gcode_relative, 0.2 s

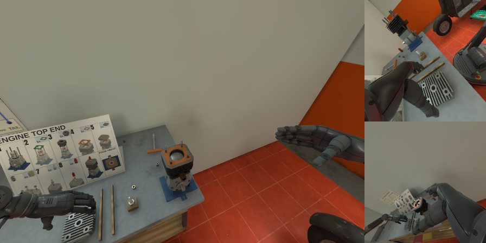R 278 -352 371, 1 98 -18, 100 -2 -6, 96, tips 15 -12 123, 21 106 124, 4 106 125, -13 107 122, -28 104 102. L 311 342 73, 1 0 -100, -24 97 0, 96, tips 15 18 120, 21 -112 121, 4 -112 122, -12 -113 119, -28 -109 99. Base. Camera 75 -13 639, 79 -12 -61, -15 -99 0

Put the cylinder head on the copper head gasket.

T2 G91 G1 X-1.4 Y0.4 Z-19.7
T2 M100 (thumb) 0.0 -2.0 1.0
T2 M100 (index) 0.0 2.0 1.0
T2 M100 (middle) 0.0 2.0 1.0
T2 M100 (ring) 0.0 1.0 1.0
